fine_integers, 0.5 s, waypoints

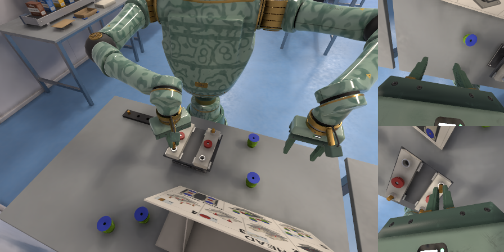R 510 -22 143, 1 0 -100, 65 -76 1, 11. L 479 360 167, 1 1 -100, -13 -99 -1, 62. Base. Camera 855 129 655, -63 -17 -76, -24 97 -3
51011,-2225,14331,29412,10850,180,1059,47949,35977,16743,-31278,2083,-74,6237,0,0,0

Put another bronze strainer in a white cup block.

50666,-2543,13546,29409,10842,206,0,47945,35967,16755,-31279,2083,-76,6237,-2,5,-1
